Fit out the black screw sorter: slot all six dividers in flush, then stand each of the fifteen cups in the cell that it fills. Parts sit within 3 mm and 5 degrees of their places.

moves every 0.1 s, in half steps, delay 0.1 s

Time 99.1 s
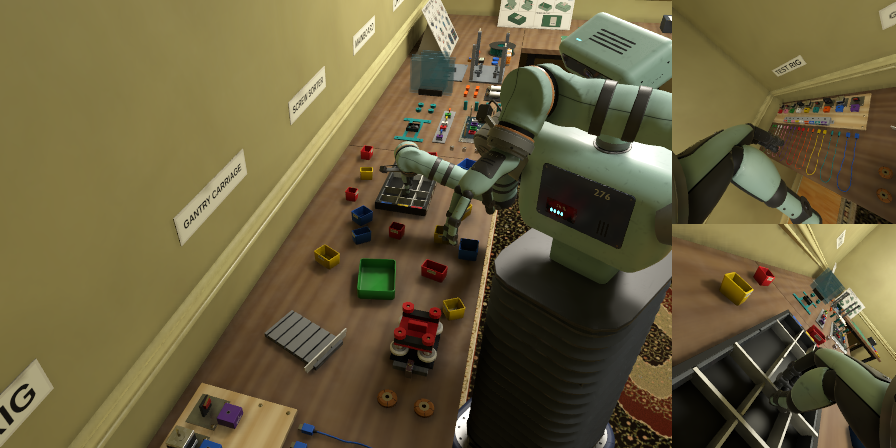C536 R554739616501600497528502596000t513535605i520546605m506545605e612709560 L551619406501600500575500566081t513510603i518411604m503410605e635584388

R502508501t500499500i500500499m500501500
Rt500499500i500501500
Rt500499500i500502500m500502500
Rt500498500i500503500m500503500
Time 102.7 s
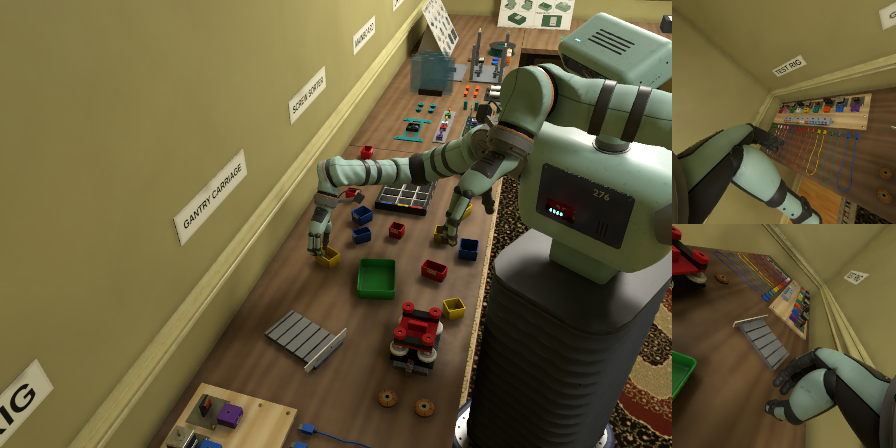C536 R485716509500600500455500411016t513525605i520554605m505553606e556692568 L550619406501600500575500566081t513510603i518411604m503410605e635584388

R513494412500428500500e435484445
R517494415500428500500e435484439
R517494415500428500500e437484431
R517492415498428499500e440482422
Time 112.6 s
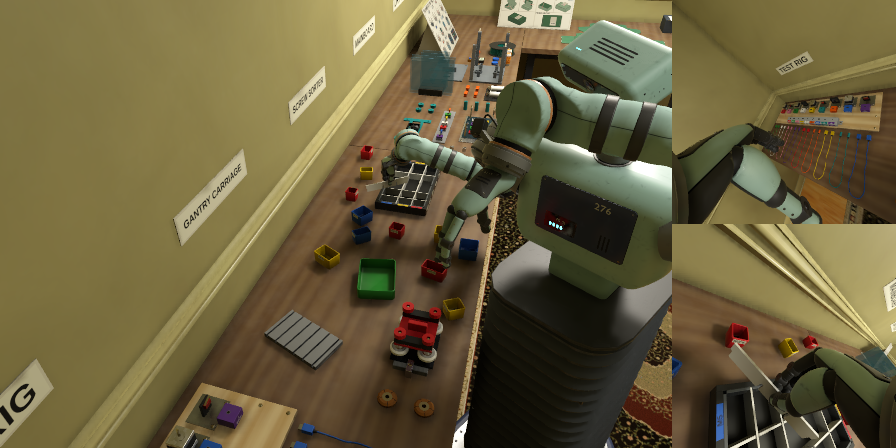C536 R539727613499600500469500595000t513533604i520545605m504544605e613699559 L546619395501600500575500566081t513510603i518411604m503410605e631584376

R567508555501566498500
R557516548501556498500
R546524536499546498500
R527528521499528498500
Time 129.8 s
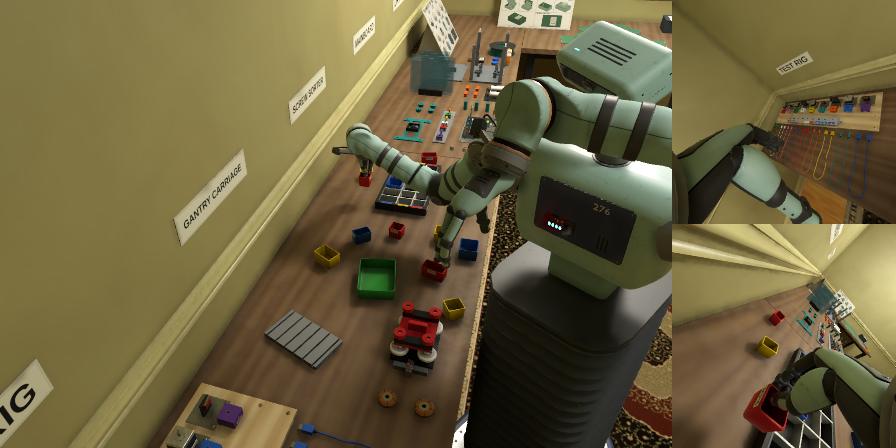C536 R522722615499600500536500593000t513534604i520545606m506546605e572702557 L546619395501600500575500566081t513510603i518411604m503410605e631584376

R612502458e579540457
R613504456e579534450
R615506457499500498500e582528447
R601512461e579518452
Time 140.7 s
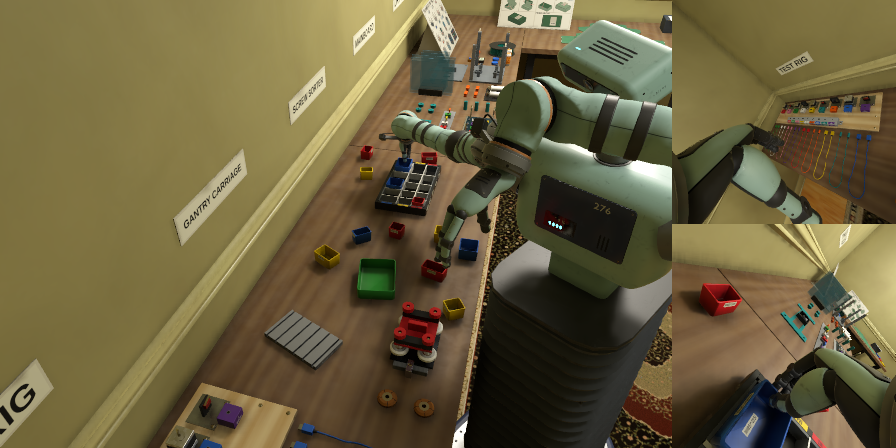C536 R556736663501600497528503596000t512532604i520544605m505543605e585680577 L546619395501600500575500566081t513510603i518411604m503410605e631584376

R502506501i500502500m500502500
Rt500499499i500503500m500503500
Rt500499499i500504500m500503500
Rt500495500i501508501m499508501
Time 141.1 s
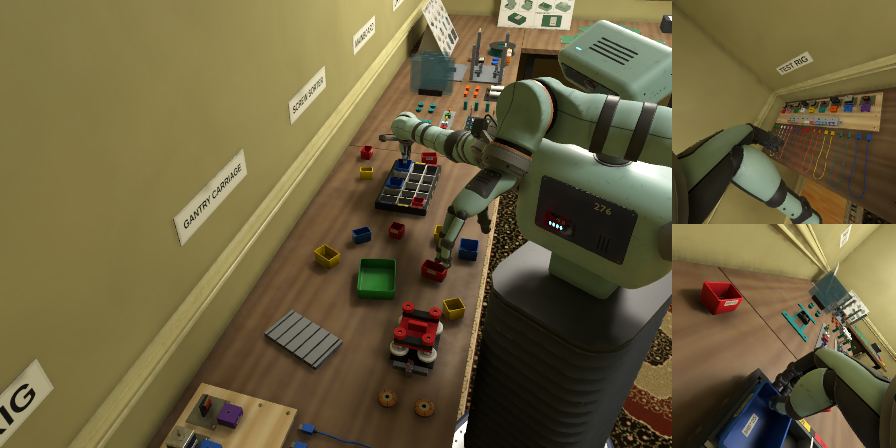C536 R556737663501600497528503596003t512530604i520545605m505545605e584680577 L546619394501600500575500566081t513510603i518411604m503410605e631584376

R502502499t500493500i501511500m500511500
Rt500496500i500511500m501511500
R502492499i500509500m501508500
R502478499i500504501m501505500
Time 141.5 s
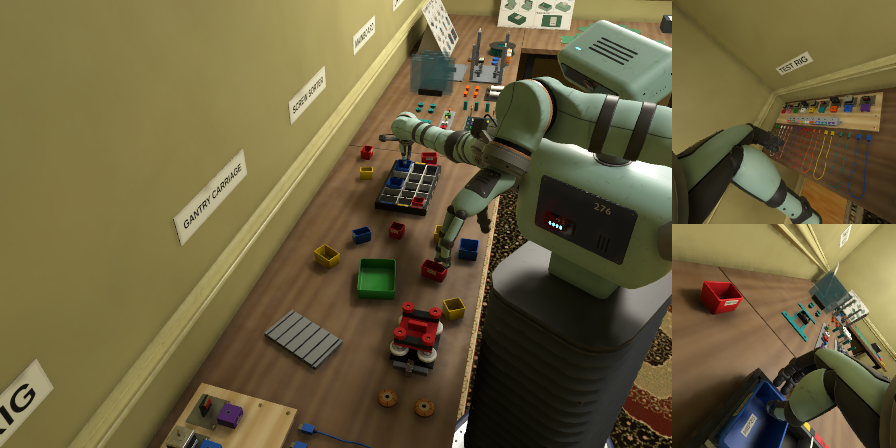C536 R556737663501600497529503596018t512525604i520555605m505556605e585680577 L546619395501600500575500566081t513510603i518411604m503410605e631584376

R498462493500498500500i500498500m500498500
R491452483500496500500i500496500m500496500
R476460455500490500500
R459476427500482500500m500498500
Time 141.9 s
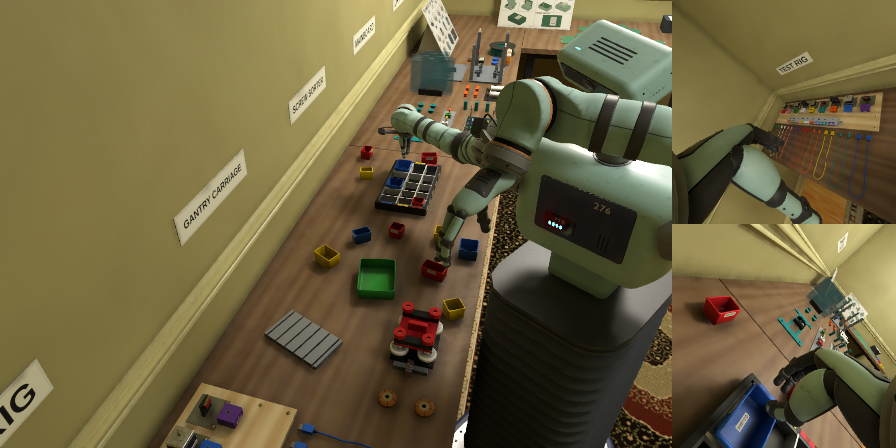C536 R554728660501600497526503596018t512525604i520555605m505555605e589681577 L546619395501600500575500566081t513510603i518411604m503410605e631584376

R447490411499478502500
R443500404499476502500
R438504398499476502500e512542468
R435504393498474501500
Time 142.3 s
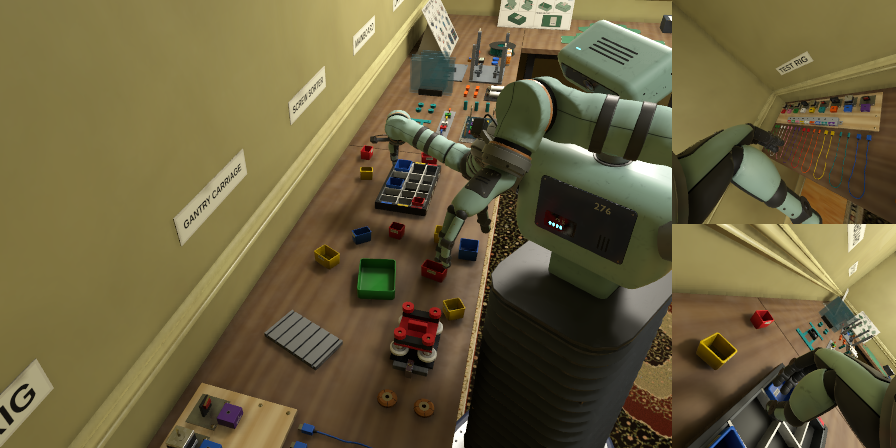C536 R542726640501600498510502600017t512525604i520554605m505554605e596692570 L546619395501600500575500566081t513510603i518411604m503410605e631584376

R437504396498474499500
R440504399499476502500
R441504397499476502500
R437504394498474499500
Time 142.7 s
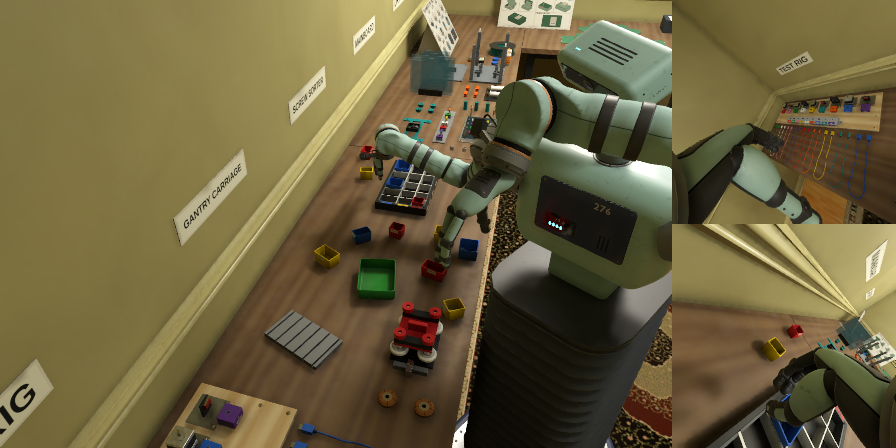C536 R528726618500600499491501600017t512525604i520554605m505554605e596700562 L546619395501600500575500566081t513510603i518411604m503410605e631584376

R434504393498472499500e474522476
R434504391499472502500e471520477
R437504394499474502500e466522473
R440502399498474501500e462520472
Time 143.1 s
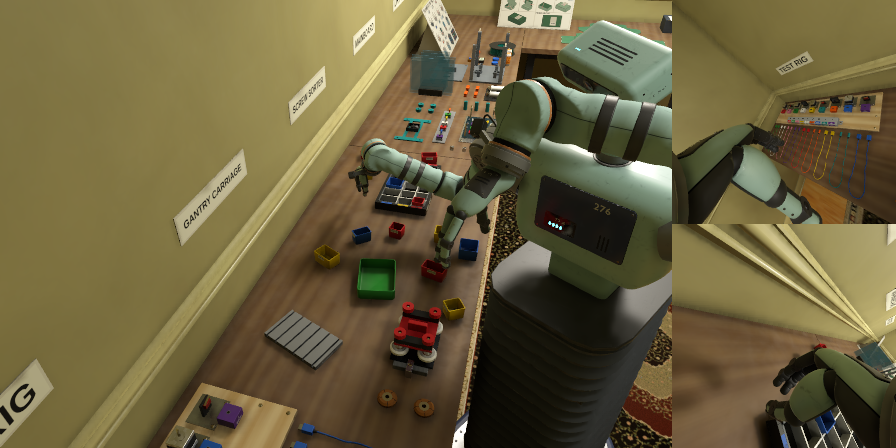C536 R514726594500600500471500596017t512525604i520554605m505554605e591706556 L546619394501600500575500566081t513510603i518411604m503410605e631584376

R438502398498474501500e458516473
R437502396499474502500e454514472
R439502396500474500500e450512471
R442502400500476500500e450510471
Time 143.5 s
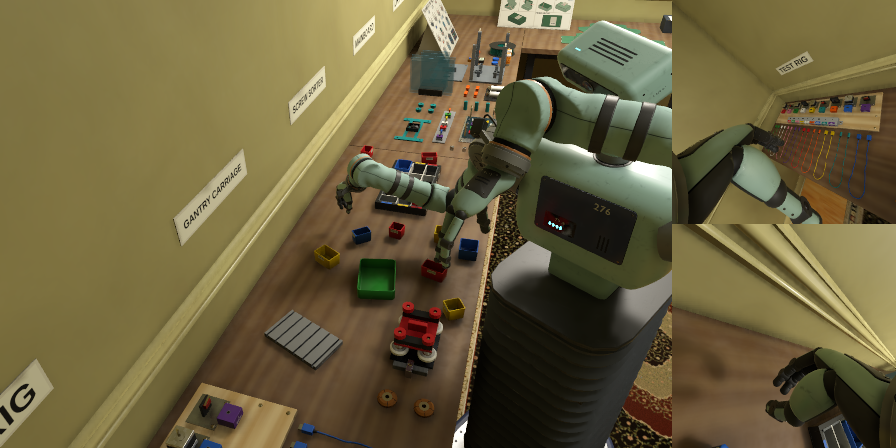C536 R500727571500600500453500588017t512525604i520554605m505554605e582710550 L546619394501600500575500566081t513510603i518411604m503410605e631584376

R442502400499476502500e448508470
R440502399499474502500e446504470
R447508411500478500500e454500474
R460516432498484501500
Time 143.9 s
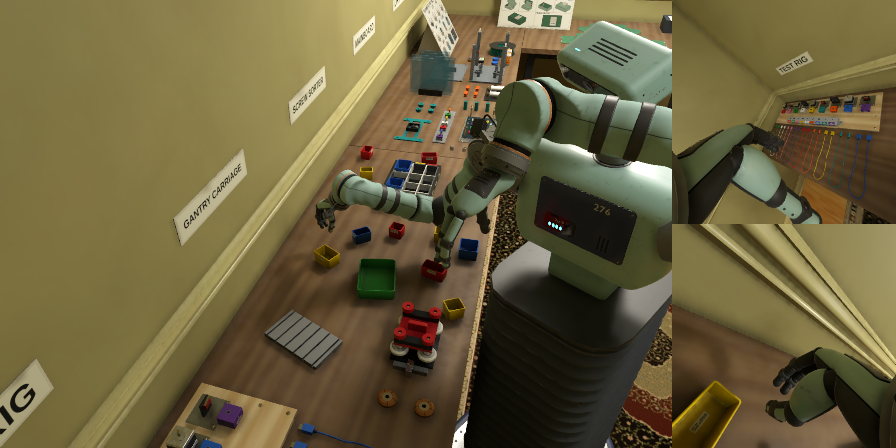C536 R486727549500600501437500578017t512525604i520554605m505554605e571712543 L546619394501600500575500566081t513510603i518411604m503410605e631584376

R478522460498490501500
R492522483499494502500
R500512494
hold
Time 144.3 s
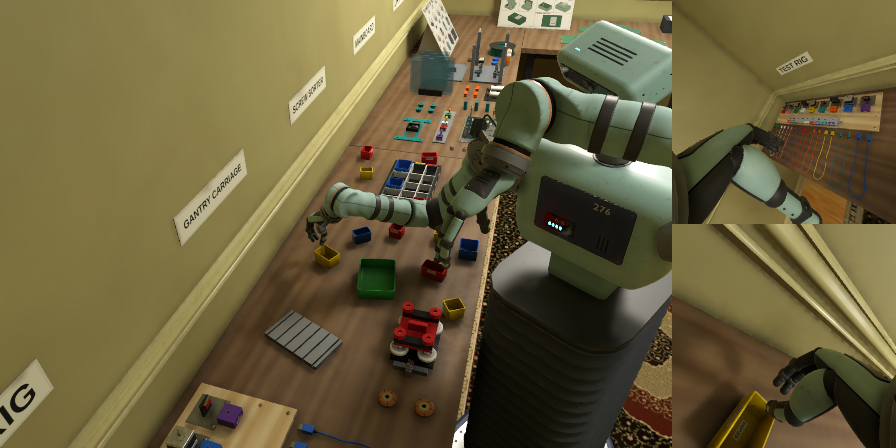C536 R481731541500600500432500573017t512525604i520554605m505554605e567712541 L546619394501600500575500566081t513510603i518411604m503410605e631584376

R502502501
R502502501
hold
R504506501
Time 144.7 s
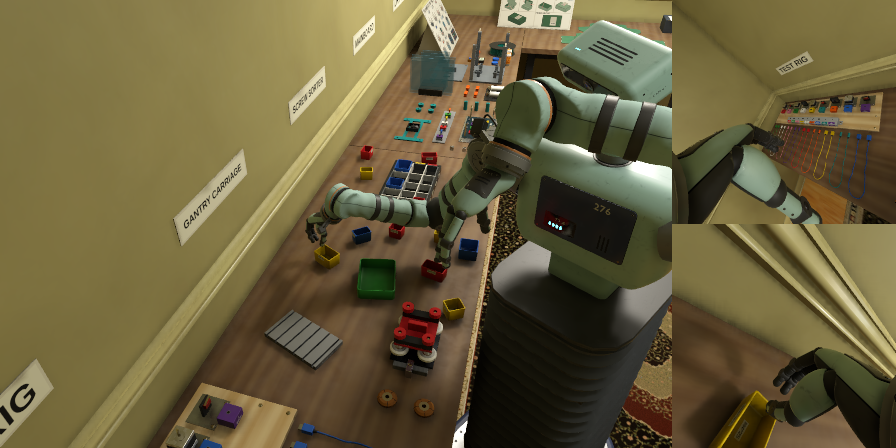C536 R481732541500600500432500573017t512525604i520554605m505554605e567712541 L546619394501600500575500566081t513510603i518411604m503410605e631584376

R504514501
R504522501501498498500
R506528502m500499500
R506526502500498500500t500503500i500496500m500495500
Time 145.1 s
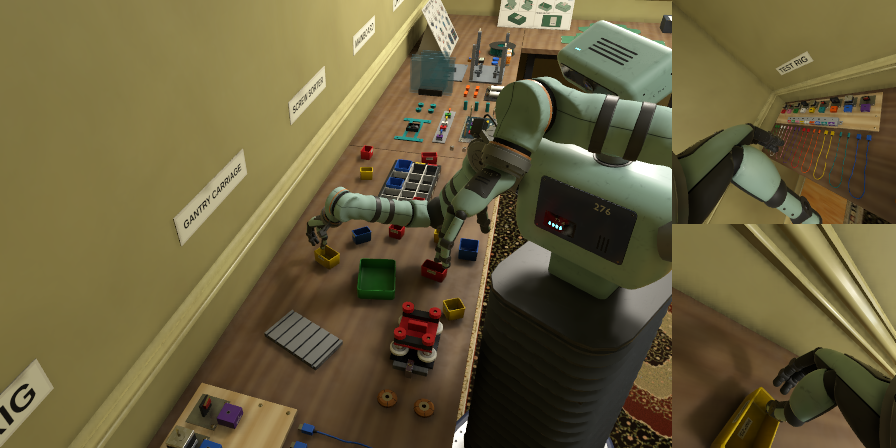C536 R482735542500600500431500573017t512525604i520554605m505554605e568712541 L546619394501600500575500566081t513510603i518411604m503410605e631584376

R504520501
R502512501t500504500i500496500m500495500
Rt500503500i500496500m500495500
Rt500503500i500496500m500495500
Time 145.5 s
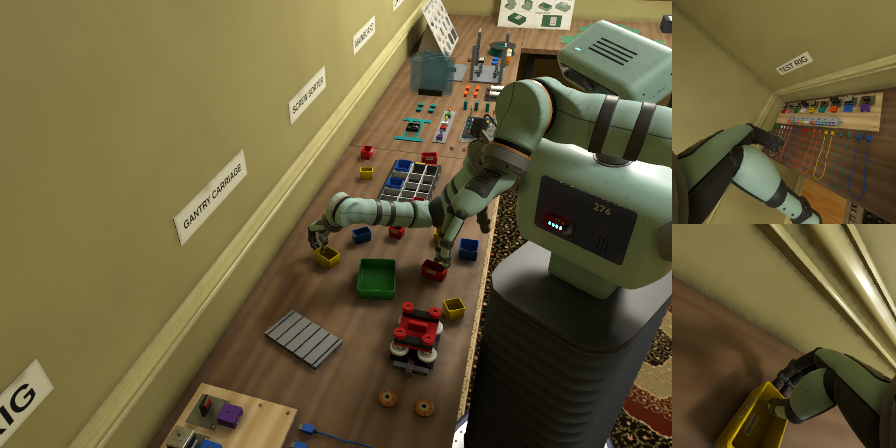C536 R482739542500600500431500572009t512528604i520550605m505549605e570712542 L546619394501600500575500566081t513510603i518411604m503410605e631584376

Rt500503500i500496500m500495500
Rt500503500i500496500m500496500
Rt500504500i500495500m500497500
R504500501t500501500i499500500m500499499
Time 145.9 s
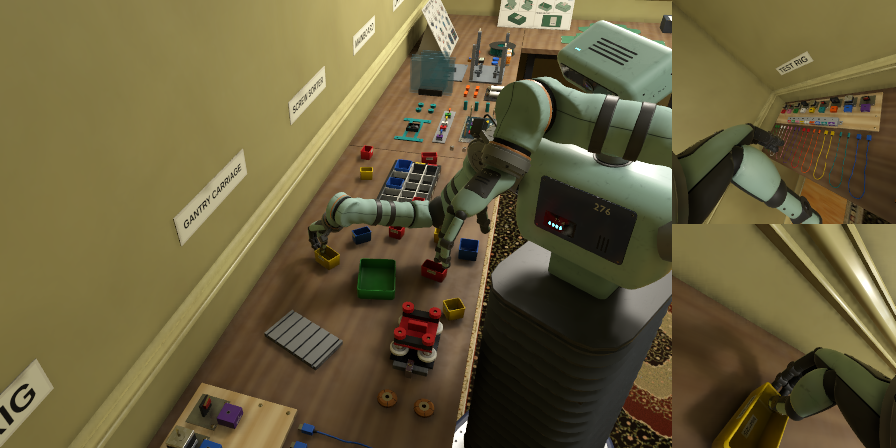C536 R482739542500600500431500572001t512531604i520545605m505544606e570712542 L546619394501600500575500566081t513510603i518411604m503410605e631584376

Rt501505498i499499499m500497498
Rt501509496i499497498m500495497
R502500499t501510496
Ri499496498m499495497
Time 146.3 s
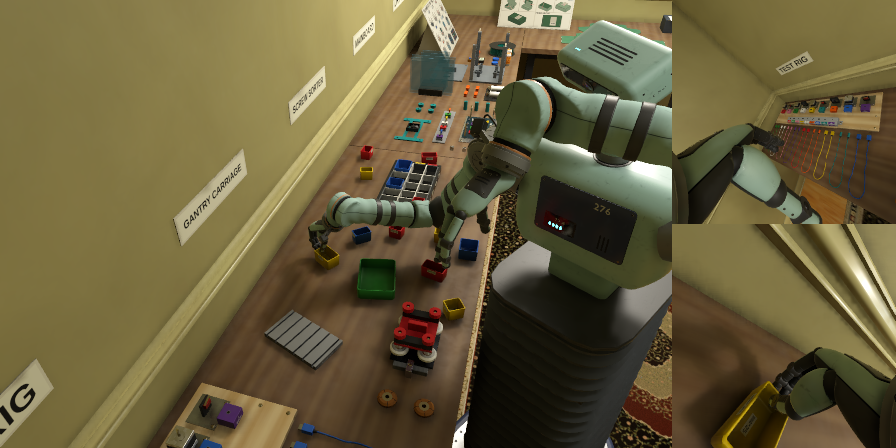C536 R482739542500600500431500572000t513532604i520545605m506543605e570712542 L546619394501600500575500566081t513510603i518411604m503410605e631584376

hold
hold
R502498501i499496499
R502494501
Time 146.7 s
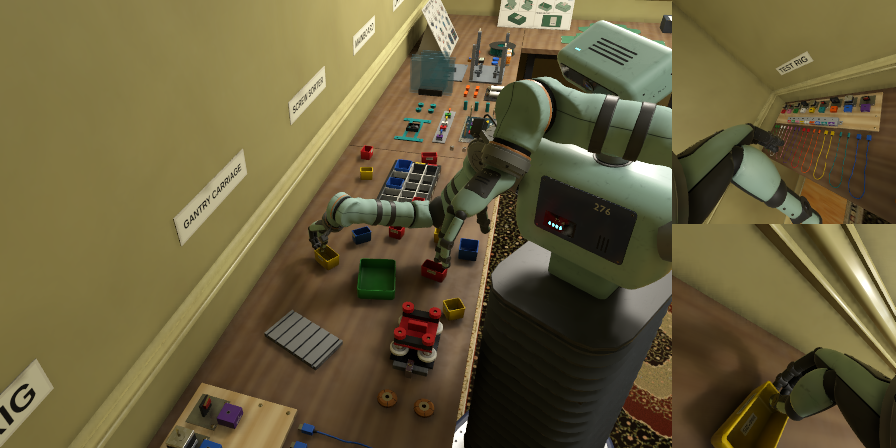C536 R482739542500600500431500572000t513532604i520544605m505543605e570712542 L546619394501600500575500566081t513510603i518411604m503410605e631584376

R502486501
R504472499
R504450499e484496497
R507438506
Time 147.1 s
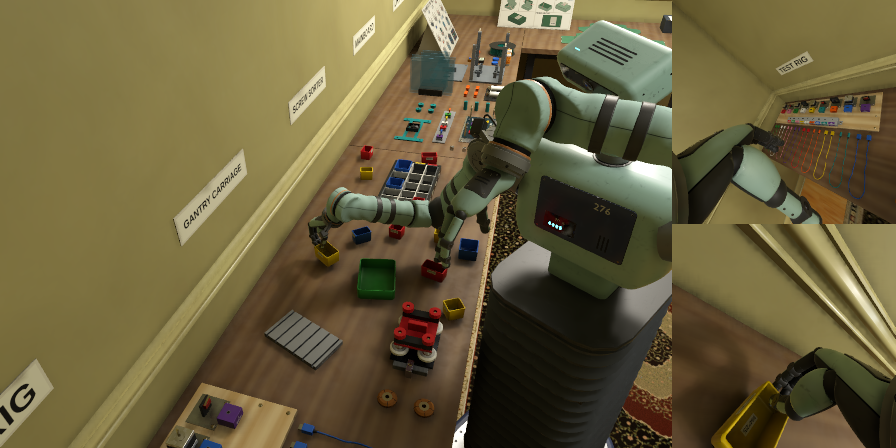C536 R482734542500600500431500572000t513532604i520544605m505543605e569712541 L546619394501600500575500566081t513510603i518411604m503410605e631584376

R517444522500504500500
R533460543500510500500
R553478568500518500500
R566492586500522500500e545500524
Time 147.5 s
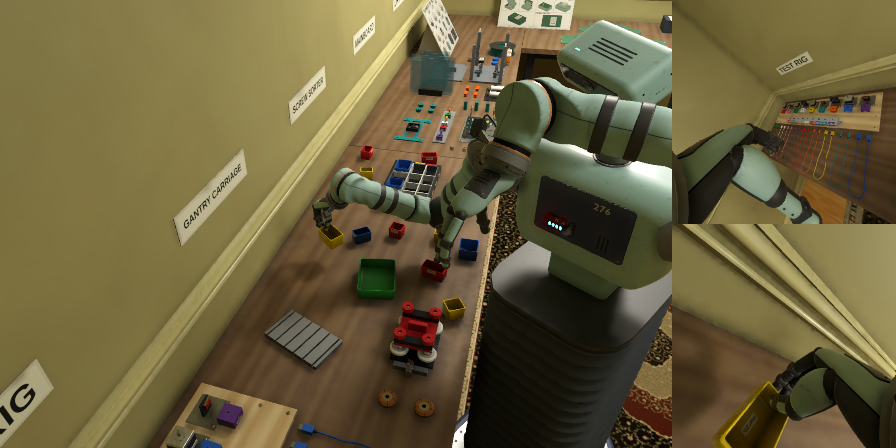C536 R487723549500600500435500576000t513532604i520544605m505543605e569712542 L546619394501600500575500566081t513510603i518411604m503410605e631584376

R570498594501522498500e551496532
R570500594501524498500e552494528
R572502594500526500500e555490527
R574502597502524501500
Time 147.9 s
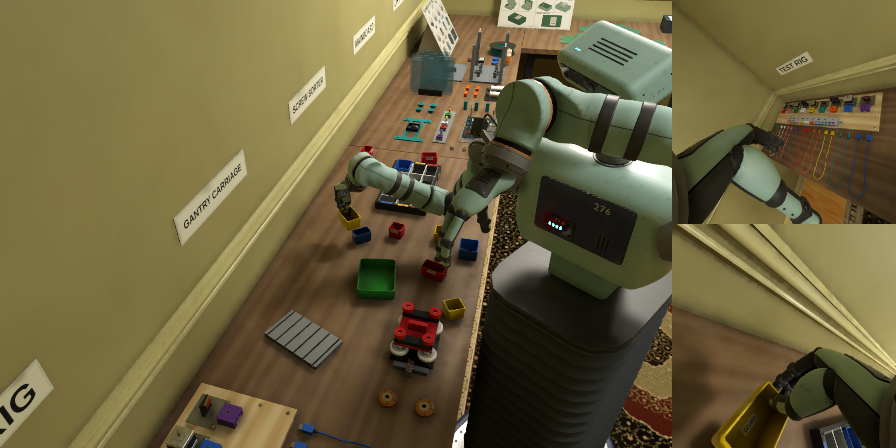C536 R502722569500600499449501586000t513532604i520544605m505543605e580711547 L546619395501600500575500566081t513510603i518411604m503410605e631584376

R572500594502524499500
R572500594500524500500t500509497m500496498
R574502597500524500500e546480526
R574502597502524499500e543476529
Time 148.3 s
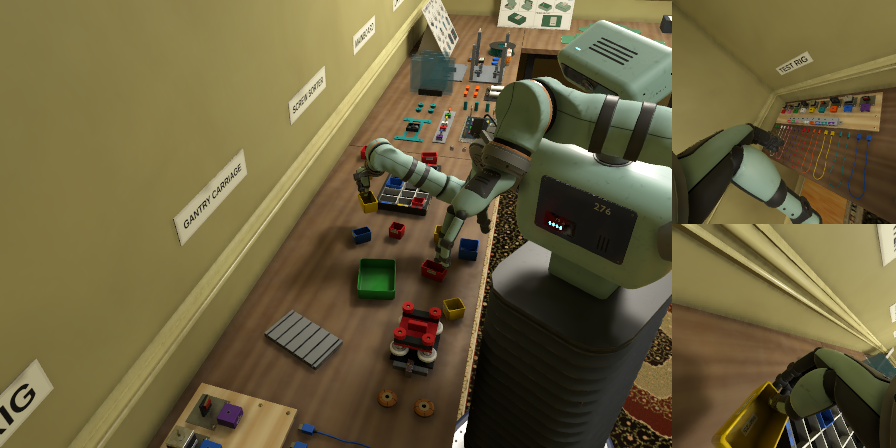C536 R518722591500600499466501594000t513532604i520544605m505543605e592708553 L546619394501600500575500566081t513510603i518411604m503410605e631584376

R572500594502524499500e538476526
R570500594500524500500
R572500596500524500500
R574500597502524501500
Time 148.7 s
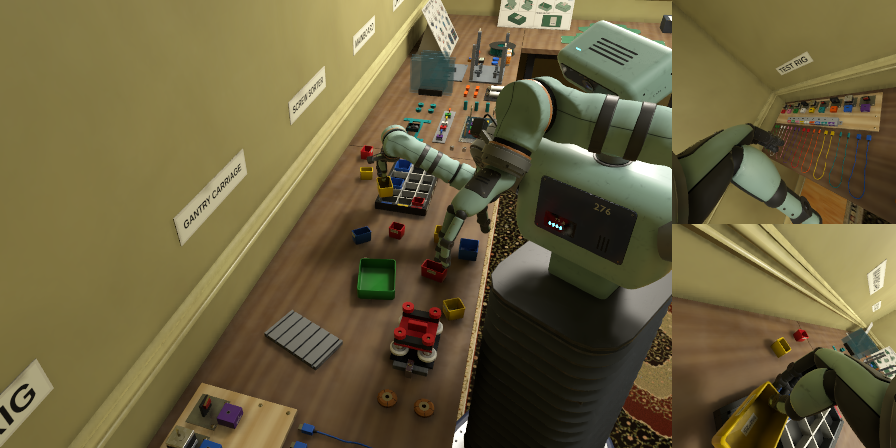C536 R534722612500600499484501599000t513532604i520544605m506543605e601703558 L546619395501600500575500566081t513510603i518411604m503410605e631584376

R573502592502524501500
R571502592502524501500
R572500596502524501500
R574500597502524499500
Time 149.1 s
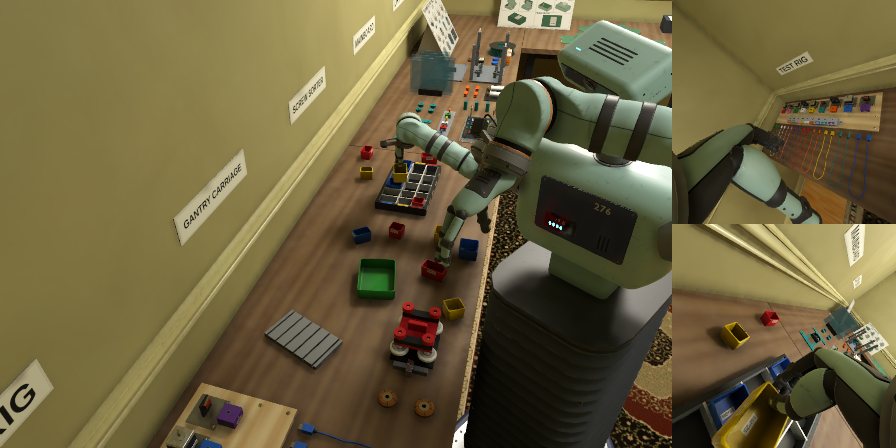C536 R550722634500600499502501600000t513532604i520544605m506543605e606697563 L546619395501600500575500566081t513510603i518411604m503410605e631584376

R570500594502524499500
R564504586500522500500
R554514570502516501500
R540520549502512499500
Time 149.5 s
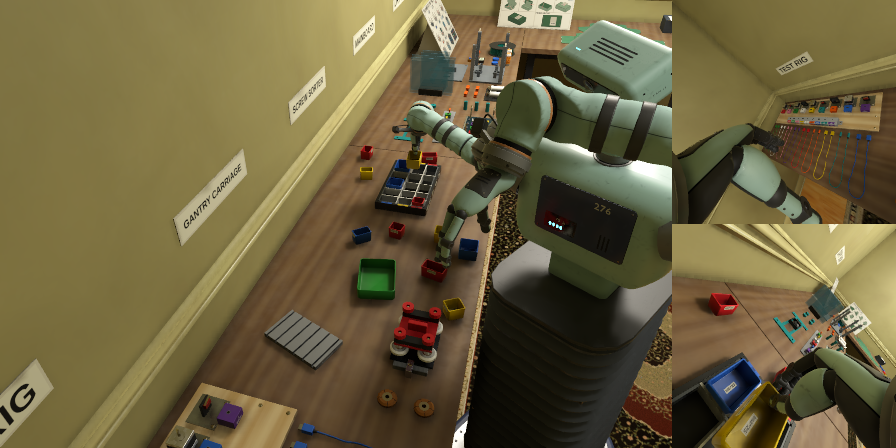C536 R565723654500600499520501598000t513532604i520544605m506543605e605689571 L546619395500600500575500566081t513510603i518411604m503410605e631584376

R520520525
R506516508
R502510501502502501500
R501504498
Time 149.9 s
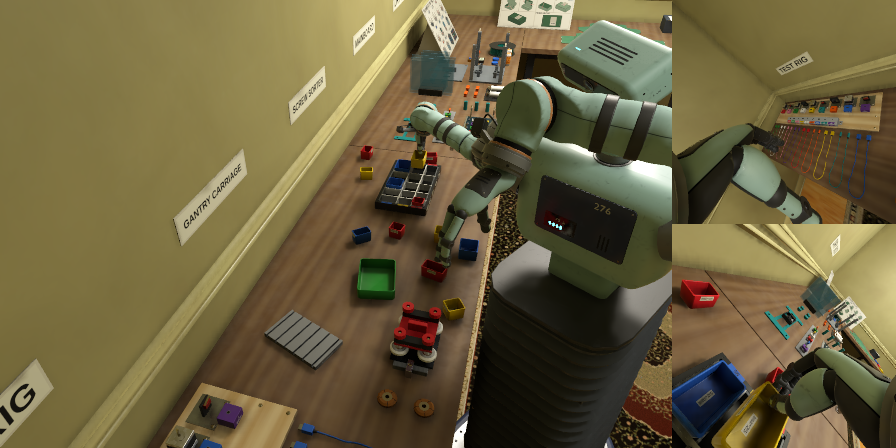C536 R569726659500600499524501597000t513532604i520544605m506543605e604686573 L546619395501600500575500566081t513510603i518411604m503410605e631584376

hold
hold
hold
hold
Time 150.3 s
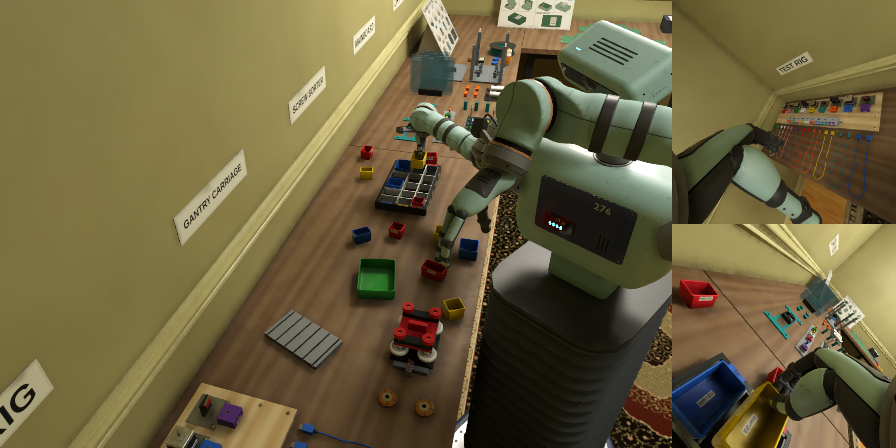C536 R569727659500600500524500597000t513532604i520544605m506543605e603686573 L546619395501600500575500566081t513510603i518411604m503410605e631584376

R501502498
hold
hold
R502506501497498503500
R502512501493496508500t499509497i500497499m499496499
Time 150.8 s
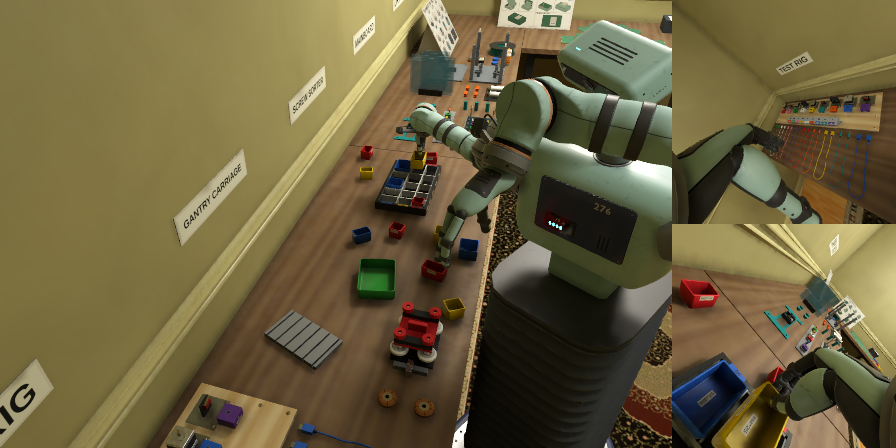C536 R569727659500600500524500597000t513532604i520544605m506543605e603686573 L546619395501600500575500566081t513510603i518411604m503410605e631584376

R502516499
R502518499498500501500
R501516498
R501512498
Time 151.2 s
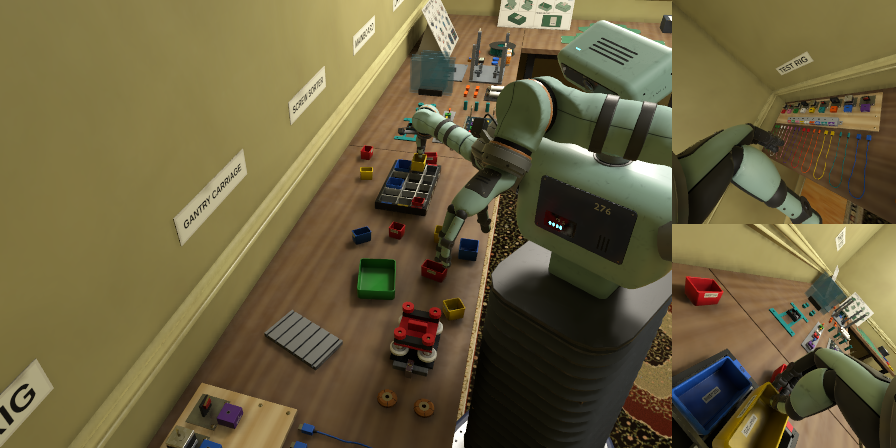C536 R569730659496600496523504597000t512532604i520544605m505543606e603686573 L546619395500600500575500566081t513510603i518411604m503410605e631584376

R502512499
R502512501
R502508501
hold
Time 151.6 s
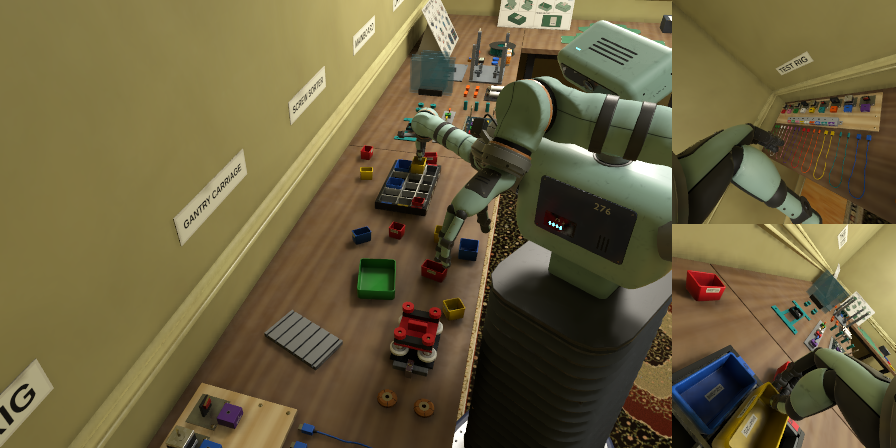C536 R569733659497600496523504597000t512532604i520544605m505543606e602686573 L546619395501600500575500566081t513510603i518411604m503410605e631584376

hold
hold
R501504498
R501508498501502498500
R502514499502506494500
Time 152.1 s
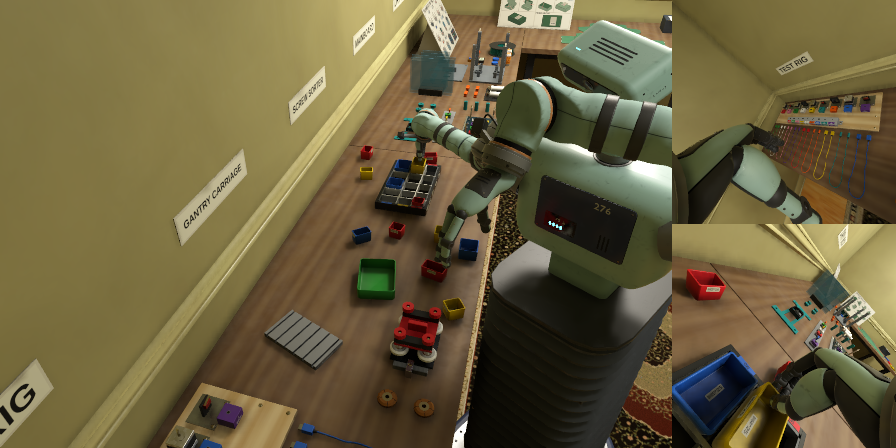C536 R568733659497600496523504597000t512532604i520544605m505543606e602687573 L546619395501600500575500566081t513510603i518411604m503410605e631584376

R501518498504506493500t500507498i499498499m500496498
R499516498504504495500t500502499i500499499m500499499
R501512498t500499500i500501500m500501500
R502506499501502498500t500499500i500502500m500502500
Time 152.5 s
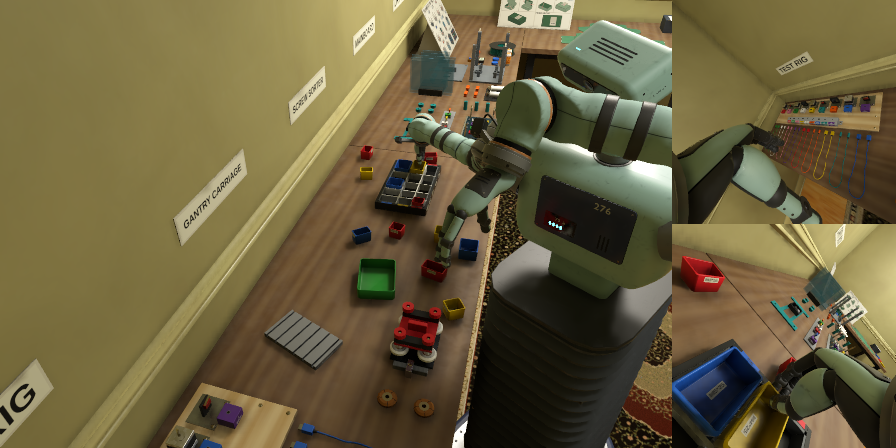C536 R569737659501600498526501596000t512532604i520544605m505543606e600688572 L546619395501600500575500566081t513510603i518411604m503410605e631584376

Rt500499500m500503501
Rt500498499i500503500m500503500
Rt500494500i501508501m500508501
Ri501509500m500512500
